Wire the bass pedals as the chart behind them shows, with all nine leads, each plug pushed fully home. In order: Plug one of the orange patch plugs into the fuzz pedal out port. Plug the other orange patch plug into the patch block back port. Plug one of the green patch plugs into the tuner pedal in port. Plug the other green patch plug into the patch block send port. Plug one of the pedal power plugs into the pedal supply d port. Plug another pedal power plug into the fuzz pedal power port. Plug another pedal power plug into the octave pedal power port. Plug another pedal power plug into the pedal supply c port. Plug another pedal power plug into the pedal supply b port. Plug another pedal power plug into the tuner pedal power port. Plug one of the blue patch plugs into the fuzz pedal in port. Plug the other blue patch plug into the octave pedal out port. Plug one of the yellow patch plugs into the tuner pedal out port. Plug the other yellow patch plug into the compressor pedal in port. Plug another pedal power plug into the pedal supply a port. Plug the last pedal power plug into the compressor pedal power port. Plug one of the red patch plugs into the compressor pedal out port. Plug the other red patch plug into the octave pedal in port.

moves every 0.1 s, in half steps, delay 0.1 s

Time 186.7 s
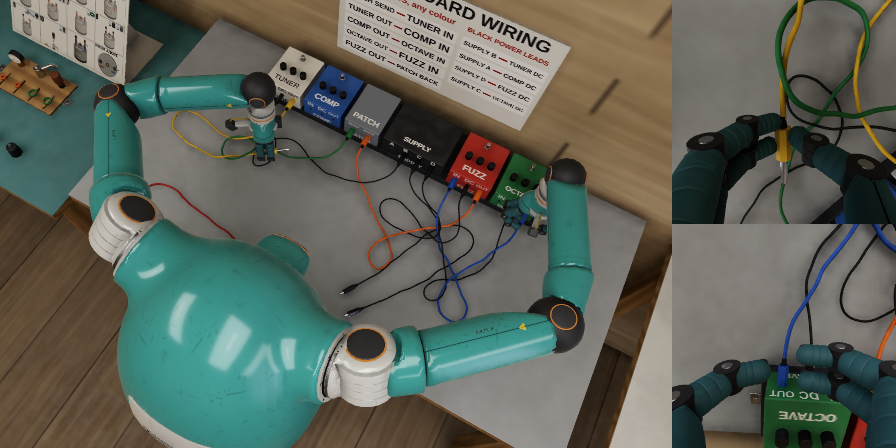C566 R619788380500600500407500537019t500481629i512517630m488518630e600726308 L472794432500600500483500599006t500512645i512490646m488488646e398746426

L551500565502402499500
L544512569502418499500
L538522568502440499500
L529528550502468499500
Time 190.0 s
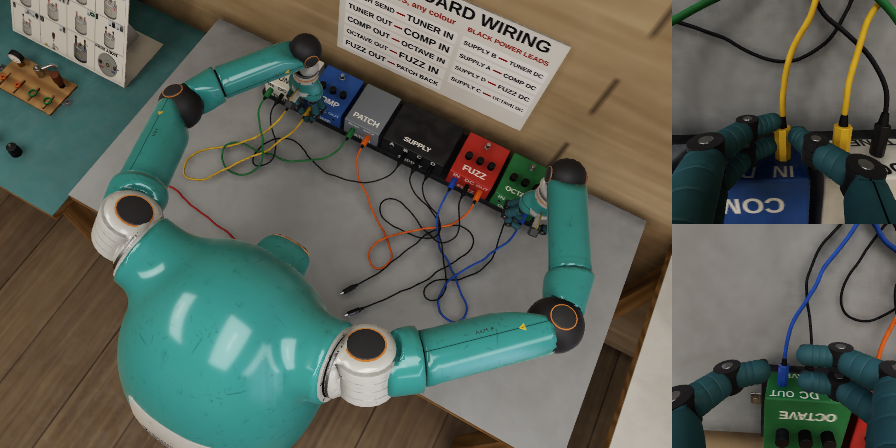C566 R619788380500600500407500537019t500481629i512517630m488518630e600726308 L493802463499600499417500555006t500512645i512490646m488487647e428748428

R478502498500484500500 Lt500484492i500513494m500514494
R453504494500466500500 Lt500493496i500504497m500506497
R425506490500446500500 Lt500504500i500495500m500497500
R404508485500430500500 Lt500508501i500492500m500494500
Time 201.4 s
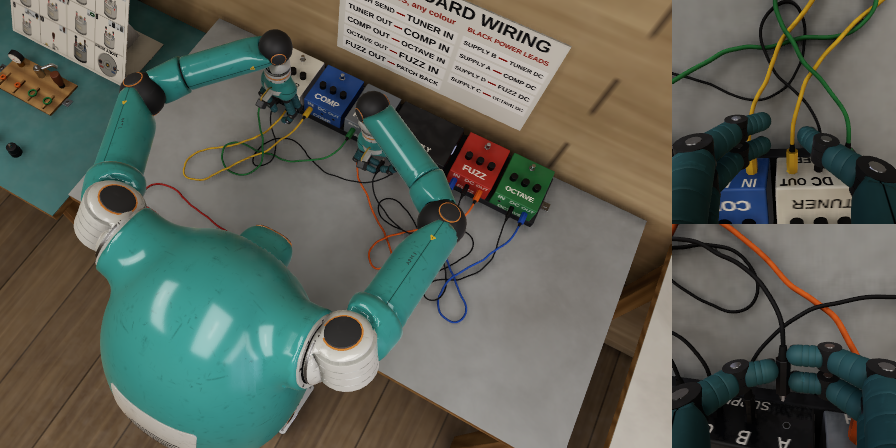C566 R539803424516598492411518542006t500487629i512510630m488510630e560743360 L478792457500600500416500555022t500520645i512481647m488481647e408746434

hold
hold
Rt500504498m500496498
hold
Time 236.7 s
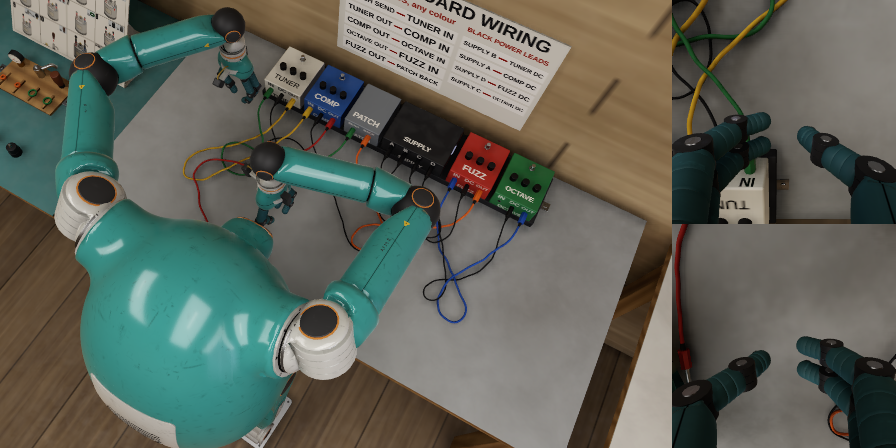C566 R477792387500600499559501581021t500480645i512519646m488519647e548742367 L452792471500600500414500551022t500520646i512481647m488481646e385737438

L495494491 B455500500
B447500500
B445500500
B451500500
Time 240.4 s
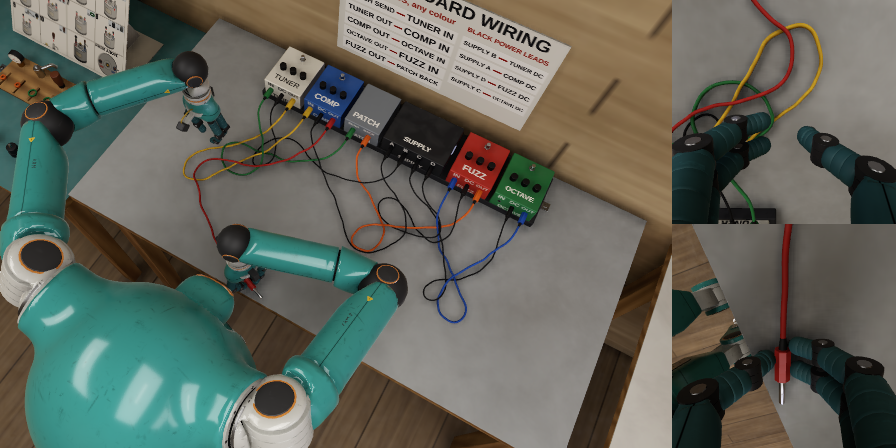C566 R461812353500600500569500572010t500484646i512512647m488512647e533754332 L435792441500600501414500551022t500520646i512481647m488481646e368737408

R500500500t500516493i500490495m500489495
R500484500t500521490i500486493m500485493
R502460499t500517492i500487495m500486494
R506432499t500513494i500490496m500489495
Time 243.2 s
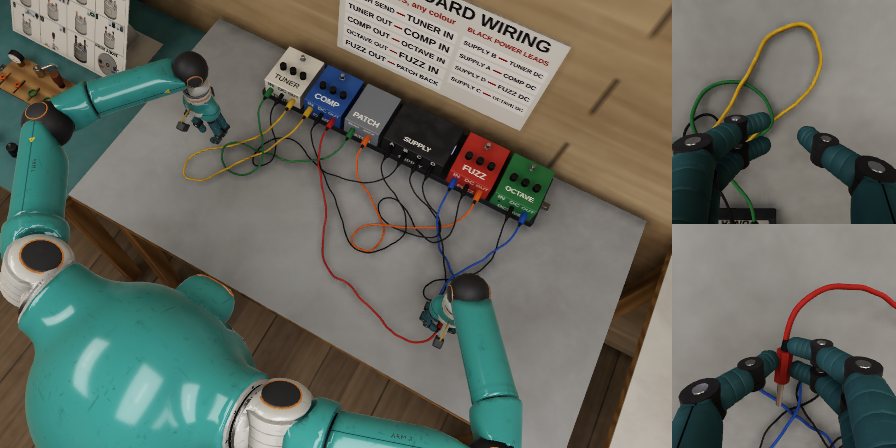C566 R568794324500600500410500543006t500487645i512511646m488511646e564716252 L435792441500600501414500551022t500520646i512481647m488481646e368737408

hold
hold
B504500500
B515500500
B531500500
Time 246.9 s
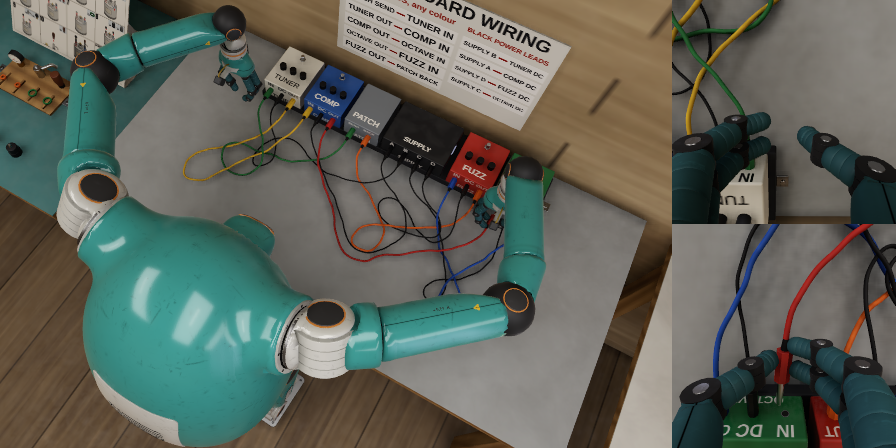C566 R604800388500600500410500543007t500487645i512511646m488511647e584734316 L453792473500600501414500551022t500520646i512481647m488481646e385737440

R510510526500484500500
R512502521
R507498512500500500500
hold
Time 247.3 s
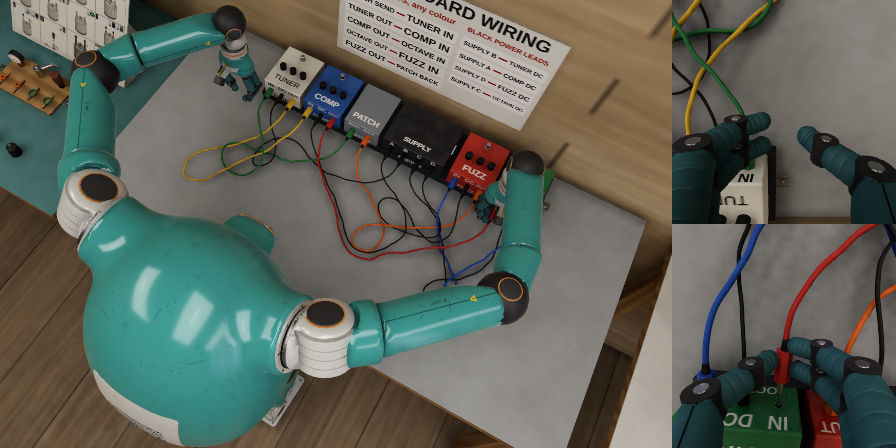C566 R606802393500600500406500534007t500487645i512511647m488511647e583736322 L453792473500600501414500551022t500520646i512481647m488481646e385737440

hold
hold
R505500509e498494513
R510500517
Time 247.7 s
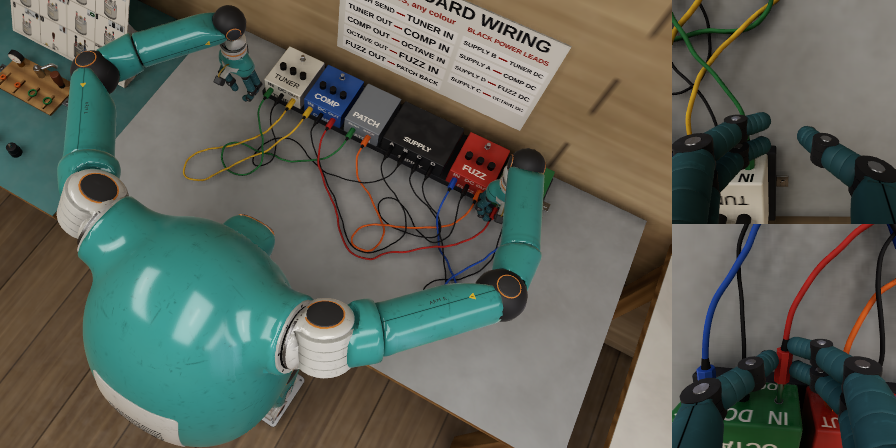C566 R606802394500600500406500534007t500487645i512511647m488511647e582736323 L453792473500600501414500551022t500520646i512481647m488481646e385737440

R513500523
R514500524t500515493i500488495m500487495
R513500523t500516492i500487494m500486494
R514500524t500518491i500485493m500484493
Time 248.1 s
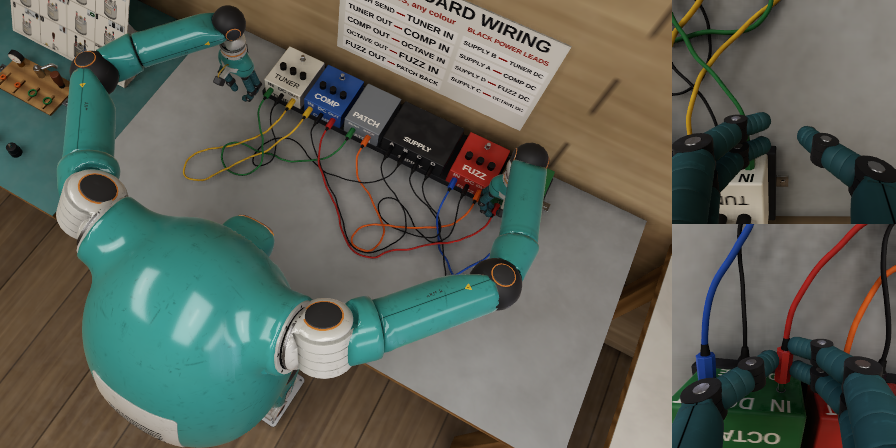C566 R608802397499600499406500534006t500488645i512511647m488511647e581736328 L452792472500600501414500551022t500520646i512481647m488481646e385737440

R513500523t500519491i500484493m500483493
R507502517
hold
hold
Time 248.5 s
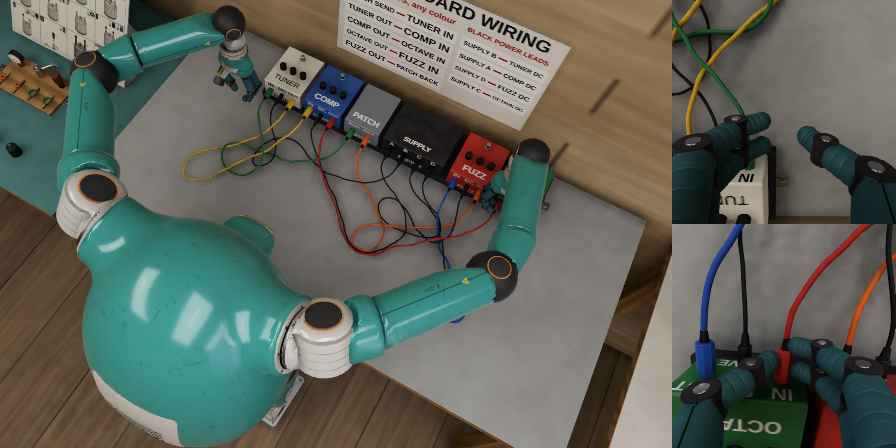C566 R609802399499600499406500534006t500488645i512511646m488511647e579736332 L452792473500600501414500551022t500520646i512481647m488481646e385737440

R502500503
R498500501
R498502501
R498502501
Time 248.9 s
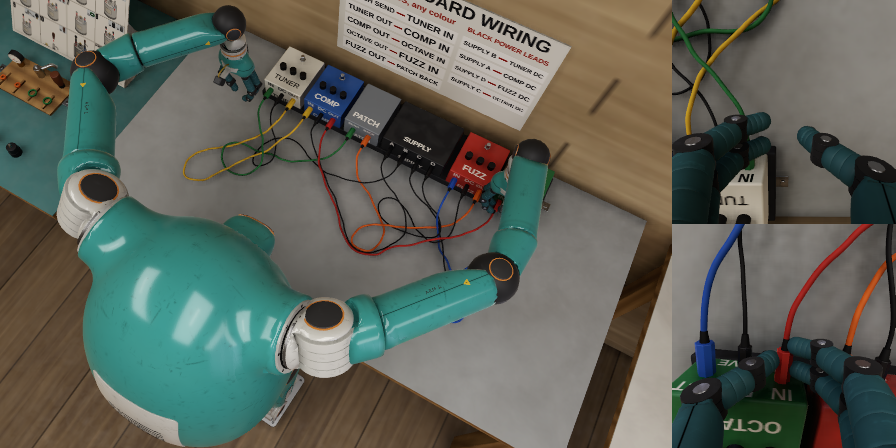C566 R609802399500600499406500534006t500488645i512511646m488511647e580736331 L453792473500600501414500551022t500520646i512481647m488481646e385737440

hold
hold
Rt500517492i500487494m500486493 L518490495
Rt500507496i500495497m500494496 L537478489
Rt500497500i500505500m500504499 L561464482
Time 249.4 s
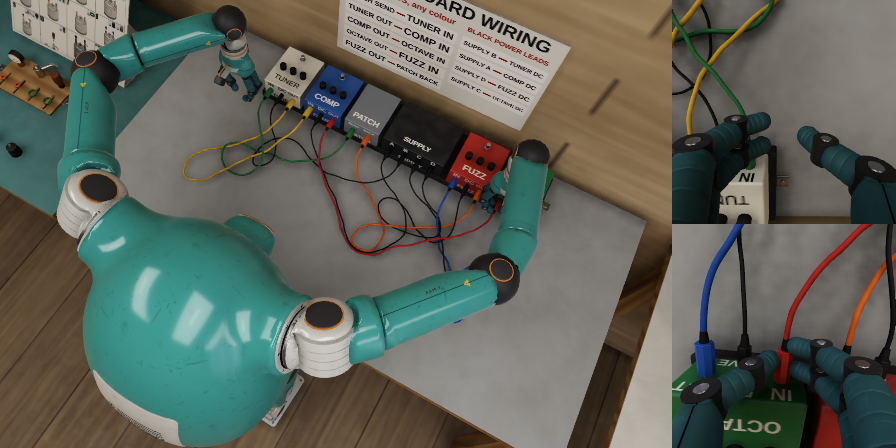C566 R609802399500600500406500534006t500488645i512511646m488511647e580736331 L454791472500600501414500551022t500520646i512481647m488481646e386737440

Rt500493500i500508500m500508500 L578454475500498500500
R500500500t500492501i500508501m500508501 L589448471
R500496500t500493501i500506501 L589448471
R501478497t500498500i500502500m500502500 L591448470
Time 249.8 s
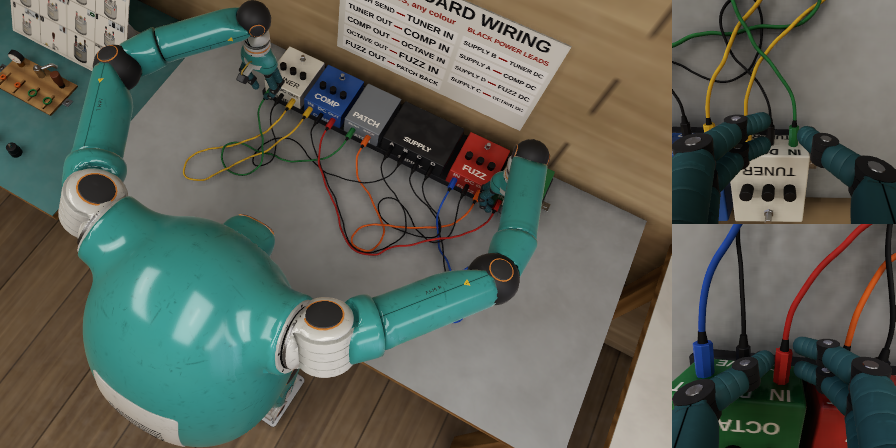C566 R609802399500600500406500534018t500482645i512517646m488517646e580736331 L469782467500600501413500550022t500520646i512481647m488481646e399734442

R496456497 L591448470500498500500
R482432505500504500500t500501500 L589448471e584458487
R466418512500508500500 L581452473e577450482
R449412519500512500500 L563462481
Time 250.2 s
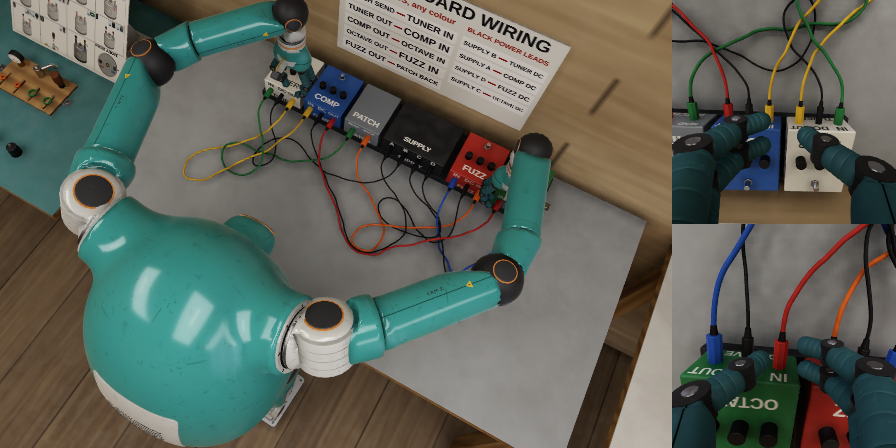C566 R607793399500600500406500535022t500479645i512519646m488519647e581732330 L489771461500600500413499549022t500520646i512481647m488481646e418727440

R440414524500514500500 L543474487
R439420527498514501500 L521488493499498498500
R442422528499512503500
R454438521501510502500e491468517 L500500500
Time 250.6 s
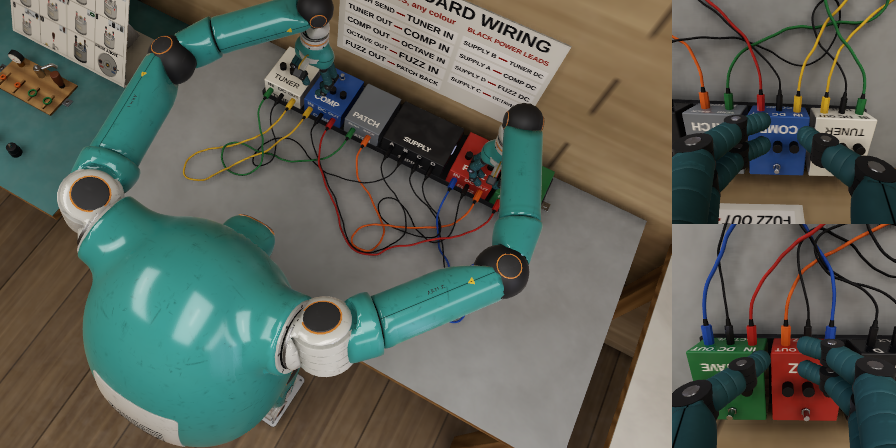C566 R596775404500600500410500544022t500480645i512519646m488519646e580725331 L499765457500600500413500549022t500520646i512481647m488481646e428721437

R468458513500508500500
R484480504
R494496501
hold
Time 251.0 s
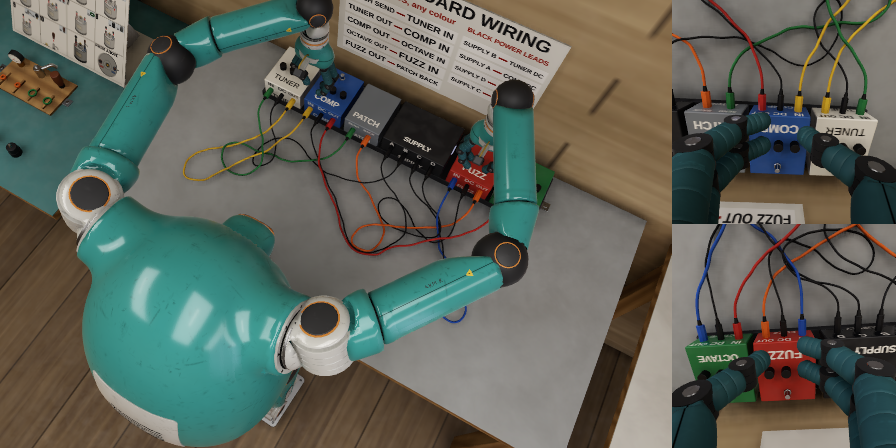C566 R588765407500600500413500549022t500480645i512519646m488519646e578720334 L499765457500600500413500549022t500520646i512481647m488481646e428721437

hold
hold
hold
hold
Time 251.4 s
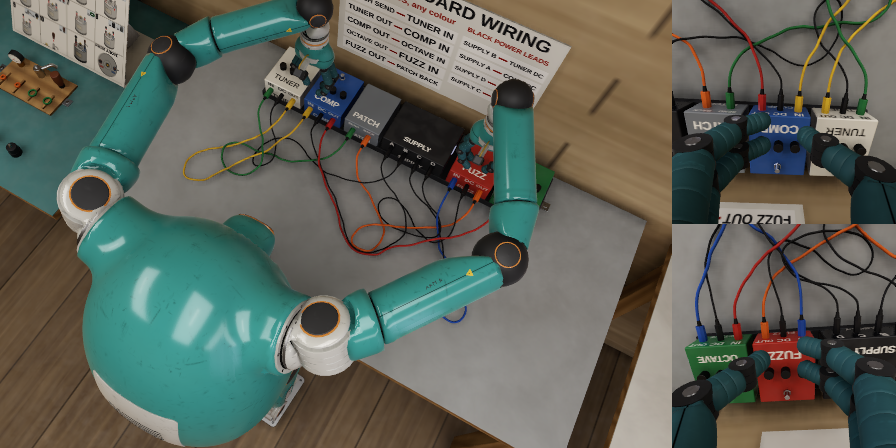C566 R588765407500600500413500549022t500480645i512519646m488519646e579720334 L499765457500600500413500549022t500520646i512481647m488481646e428721437

hold
hold
hold
hold
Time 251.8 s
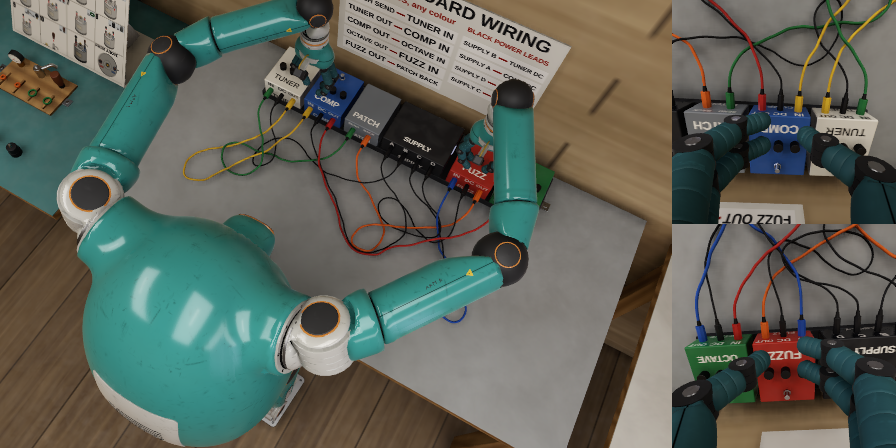C566 R588765407500600500413500549022t500480645i512519646m488519646e578720334 L499765457500600500413500549022t500520646i512481647m488481646e428721437

done
